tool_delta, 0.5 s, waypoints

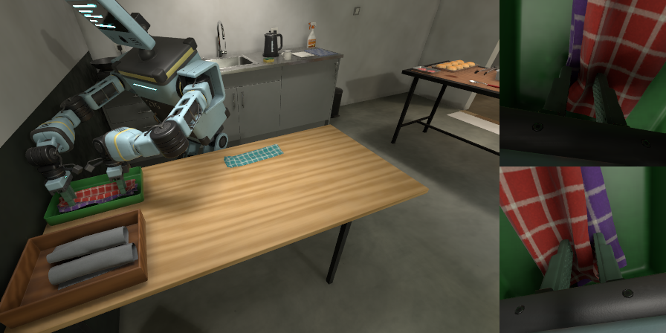R -738 649 696, 8 99 -8, 36 -10 -93, 26. L -562 652 763, 0 99 -11, -37 10 92, 27. Base. Camera 681, -2 59 81, 100 4 0

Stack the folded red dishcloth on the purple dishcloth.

R501513501500500500522 L501487501500500500521 B500500500
